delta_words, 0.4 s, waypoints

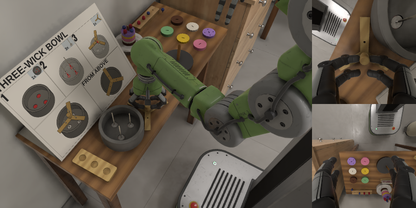R 270 577 819, 0 100 0, -51 0 -86, 126, tips 18 -74 147, 18 74 147, -18 74 147, -18 -74 147. L -18 779 543, 0 100 0, -100 0 0, 17, tips 18 17 130, 18 -16 130, -18 -15 129, -18 15 129. Base. Camera 793, 1 82 57, 100 -1 0

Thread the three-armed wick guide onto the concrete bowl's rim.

R right 0 tipaway 0 L up 34 close 16t500494498i500507497m500507497r500494497 B500500500
